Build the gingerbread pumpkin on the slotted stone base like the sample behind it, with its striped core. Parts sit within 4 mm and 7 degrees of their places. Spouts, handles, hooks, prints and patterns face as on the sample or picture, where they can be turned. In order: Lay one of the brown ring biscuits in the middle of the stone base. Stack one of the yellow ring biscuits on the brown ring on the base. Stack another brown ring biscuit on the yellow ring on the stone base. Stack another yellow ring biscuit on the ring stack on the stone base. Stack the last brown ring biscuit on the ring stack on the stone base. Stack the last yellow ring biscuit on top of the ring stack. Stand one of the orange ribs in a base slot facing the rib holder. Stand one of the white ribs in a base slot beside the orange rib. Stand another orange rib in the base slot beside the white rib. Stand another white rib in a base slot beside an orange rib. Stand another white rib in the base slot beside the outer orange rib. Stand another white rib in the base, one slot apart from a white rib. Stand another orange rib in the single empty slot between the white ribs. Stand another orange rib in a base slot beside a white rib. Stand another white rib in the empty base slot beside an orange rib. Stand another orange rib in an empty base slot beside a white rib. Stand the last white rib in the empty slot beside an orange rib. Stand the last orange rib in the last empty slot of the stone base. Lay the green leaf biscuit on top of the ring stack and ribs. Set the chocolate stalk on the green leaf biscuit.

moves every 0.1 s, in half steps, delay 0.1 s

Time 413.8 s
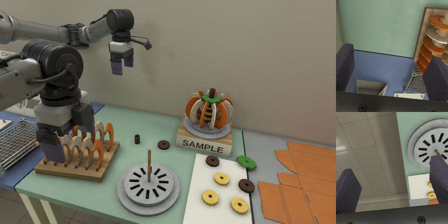C531 R449576334500600500525500597094e404541266 L457570441500600500475500403094e395552487

hold
L498504490
L494510473e509496495
L489522445e517492490
L483530420e526490485
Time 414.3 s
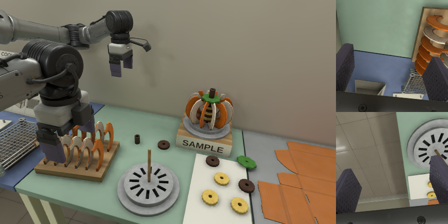C531 R449577334500600500525500597094e404541266 L456572437500600500475500403094e396552487

L478538401e536504472
L477542394e543514462
L477544389e548524451
L477542389e550522446
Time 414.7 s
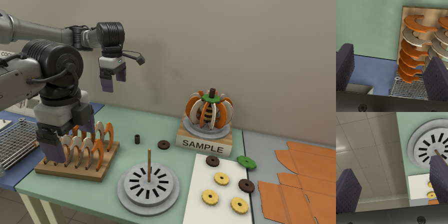C531 R449576334500600500525500597094e404541266 L452580417500600500475500403094e403552482

L478540392e548530440
L480538397e545532437
L483534416e539518447
L487524440e529502465
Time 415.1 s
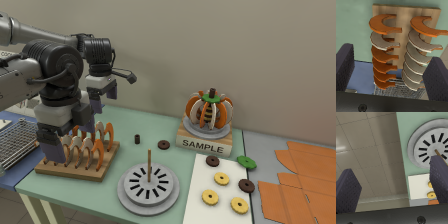C531 R449577334500600500525500597094e404541266 L447588395500600500475500403094e413558470

L494512469e515502480
L497504488
L499502497
hold
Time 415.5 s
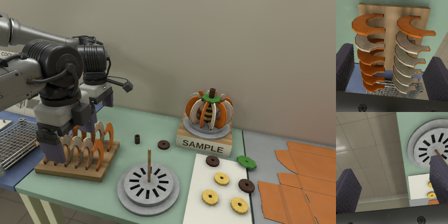C531 R449577334500600500525500597094e404541266 L446590389500600500475500403094e417559464

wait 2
L500498500
R500494500e500494500 L500492500e500492500
R500484500e500482500 L500482500e500482500
R500470500e500470500 L500472500e500470500
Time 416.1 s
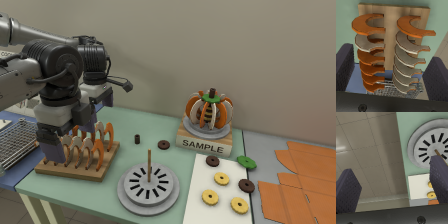C531 R449576334500600500525500597094e404541266 L446590389500600500475500403094e417559464

R500460500e500462500 L502462501e500462500
R500450500e500454500 L500450500e500454500
R500444500e502448501 L500442500e502450501
R500448500e502450501 L500448500e502452501
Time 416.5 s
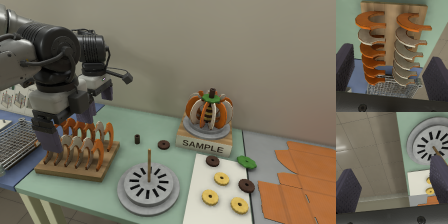C531 R449568334500600500525500597094e404533266 L446582389500600500475500403094e417551464

R500458500e500458500 L500458500e500458500
R500458500e500458500 L500458500e500458500
R500456500e500458500 L500458500e500458500
R502458501e500458500 L502460501e500460500
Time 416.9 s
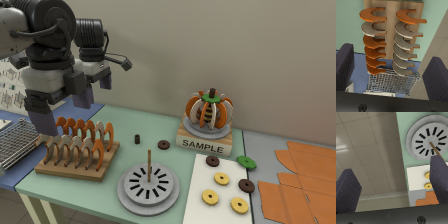C531 R449557334500600500525500597094e404521266 L446571389500600500475500403094e417539464

R500462500e500462500 L500462500e498462499
R500460500e500458500 L500458500e500458500
R500460500e500458500 L500458500e500458500
R500458500e500458500 L500458500e500458500
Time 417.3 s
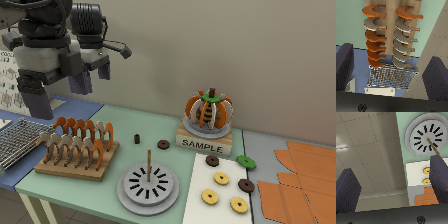C531 R449550334500600500525500597094e404515266 L446564389500600500475500403094e417533464

R500456500e500458500 L498458499e500456500
R500456500e500456500 L500458500e500456500
R500458500e500458500 L500458500e500458500
R500458500e500458500 L500458500e500458500
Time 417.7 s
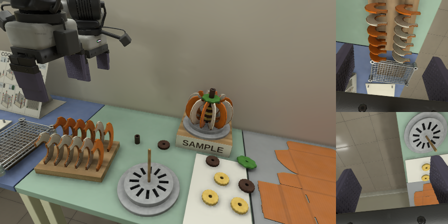C531 R449541334500600500525500597094e404506266 L446555389500600500475500403094e417524464

R500460500e500458500 L500460500e500458500
R500460500e500458500 L500460500e500458500
R500460500e500460500 L500460500e500460500
R500464500e500462500 L500464500e498462499
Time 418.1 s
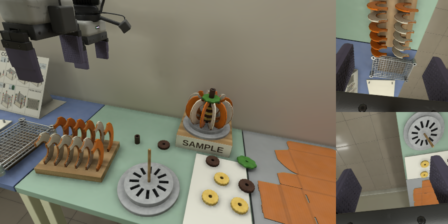C531 R449533334500600500525500597094e404498266 L446547389500600500475500403094e417516464

R500474500e498468499 L500472500e497466501
R500484500e498480499 L500484500e497478501
hold
hold
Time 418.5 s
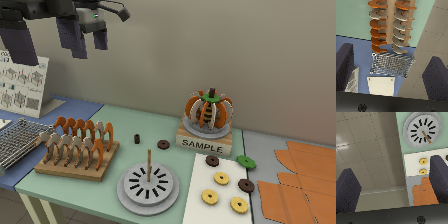C531 R449527334500600500525500597094e404491266 L446541389500600500475500403094e416509464

hold
R500498500
hold
B501500502
B503500506
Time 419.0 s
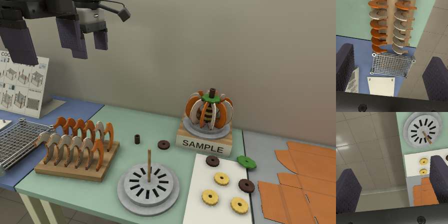C531 R449527334500600500525500597094e404491266 L446541389500600500475500403094e416509464

B507500513
B512500520
B516500528
B520499535
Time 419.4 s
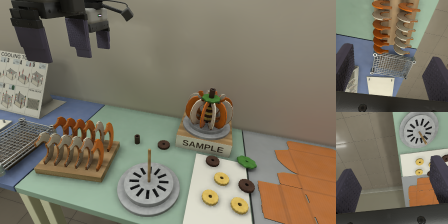C531 R453527338500600500521500598094e409491268 L448541394500600500479500402094e415509467

B525498542
B530498548
B534497554
B538495560
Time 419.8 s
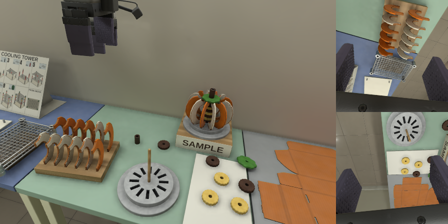C531 R464527352500600500509500600094e428491276 L452541406500600500492500400094e412509474

B542492566
B547489571
B550486574
B553482578
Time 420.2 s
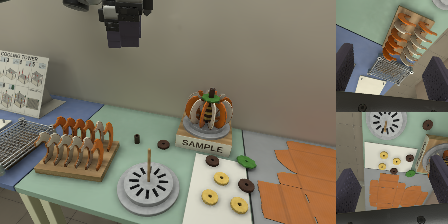C531 R482527374500600500487500599094e466491295 L458541425500600500513500401094e403509483

B555478582
B557473585
B558469587
B557465588
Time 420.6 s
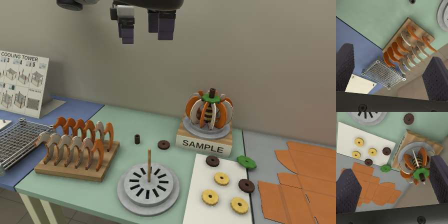C531 R495527395500600500467500594094e491491311 L462541439500600500534500406094e397509485

B556460590
B553456591
B551453590
B547451588
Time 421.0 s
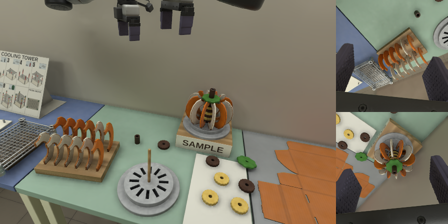C531 R505527416500600500444500583094e523491335 L462541451500600500556500417094e387509480

B542449588
B537448586
B533449584
B528450580
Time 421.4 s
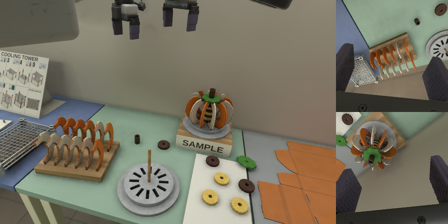C531 R508527432500600500425500566094e546491359 L457541455500600500575500434094e378509465

B523452576
B519455572
B515458567
B511461562
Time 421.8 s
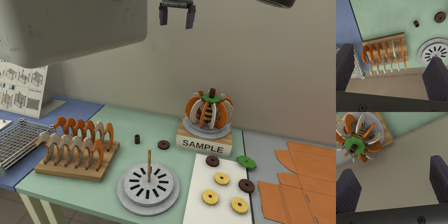C531 R505527441500600500413500549094e558491379 L451541453500600500587500451094e372509446

B508465557
B506469551
B505474545
B503478538
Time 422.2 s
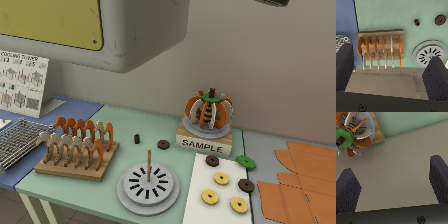C531 R499527445500600500406500533094e563491395 L444541447500600500594500467094e367509424

B501482531
B501486524
B501491517
B500495510
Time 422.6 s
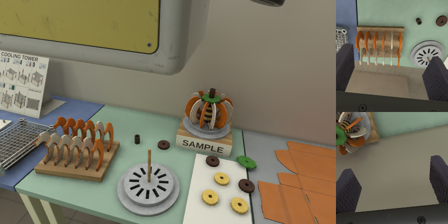C531 R496527446500600500403500526094e563491400 L441541444500600500597500474094e365509415

hold
hold
hold
hold
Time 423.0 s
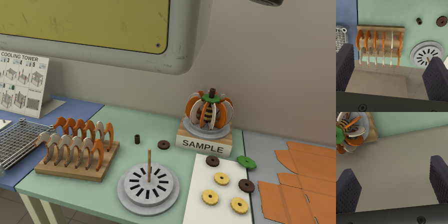C531 R496527446500600500403500526094e563491401 L440541443500600500597500475094e365509414

E499500
E484502
E455506
E421510
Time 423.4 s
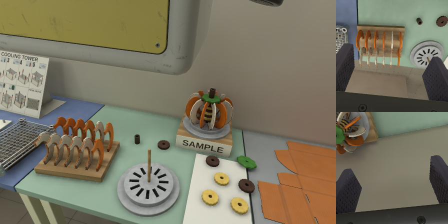C531 R496527446500600500403500526094e563491401 L440541443500600500597500475094e365509414

E393514
E382515
E391514
E420511
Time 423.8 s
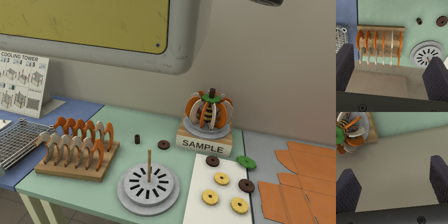C531 R496527446500600500403500526094e563491401 L440541443500600500597500475094e365509414

hold
hold
hold
hold
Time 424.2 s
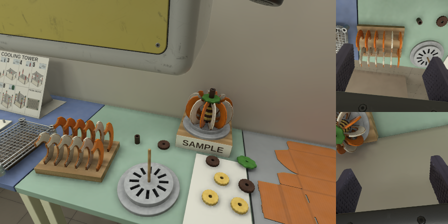C531 R496527446500600500403500526094e563491401 L440541443500600500597500475094e365509414

hold
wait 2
R511514487496504501472 L496514484502510500500
R526532471490510502500 L489532466506524499500
R545556449483518506500 L481556441507542496500
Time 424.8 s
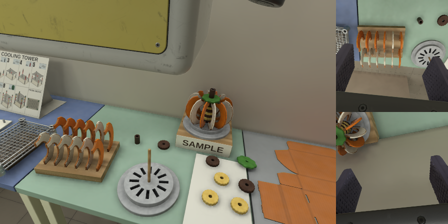C531 R497528445500600499404500527094e564492400 L439542442500600501596500470094e364509414

R558570436479524507500 L477572423511554493500
R568582425478528510500 L474582412511562493500
R569584421476528510500 L474584405512566491500
R569584423476528512500 L474586405510568489500
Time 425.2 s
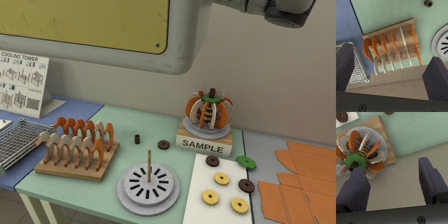C531 R509543431492599485410500543066e576503392 L435557426506600507577500436094e354512404

R568584425476528512500 L472586406509566487500
R568584425477530514500e571546414 L472586406507566488500
R567584423477530516500e568540409 L474584404507566486500
R568584425480528518500 L474584404505566486500
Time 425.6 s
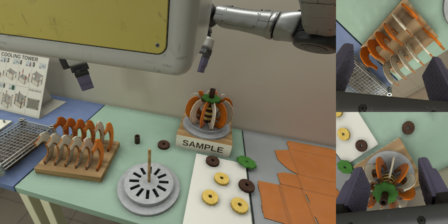C531 R523560416479594472421500561066e591514376 L429575407518598508539500408094e343511390

R568584425482528517500 L474584404502566485500
R566582428482528519500 L474582405500564485500
R566582428482528519500 L476576411499560488500
R566582426483528521500 L480560429499548490500
